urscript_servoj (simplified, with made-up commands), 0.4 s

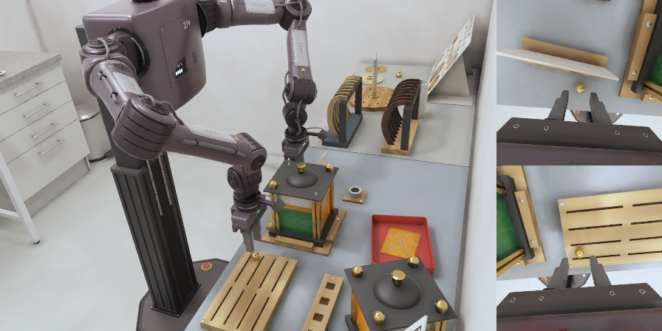R joints 84 42 -124 109 -54 -16 -26, 372 -189 83, 0 0 -100, -2 -100 0, 36. L joints 79 43 -123 106 -53 -18 -32, 366 192 60, 0 0 -100, -2 -100 0, 36. Torso joints 824. Base. Camera 805 -986 882, -40 75 -53, 91 40 -11
right: servoj([1.4693, 0.7417, -2.1681, 1.8954, -0.9486, -0.2749, -0.4606])
right: rq_move(171)
left: servoj([1.3848, 0.7485, -2.1429, 1.8532, -0.9177, -0.3198, -0.5505])
left: rq_move(171)
set_torso([0.824])
set_base([0.000, 0.000, 0.0000])

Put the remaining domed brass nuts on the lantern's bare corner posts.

right: servoj([1.4024, 0.7083, -2.1818, 1.8181, -0.8879, -0.2917, -0.5016])
left: servoj([1.3197, 0.7143, -2.1543, 1.7713, -0.8543, -0.3198, -0.5958])
set_base([0.000, 0.000, 0.0003])
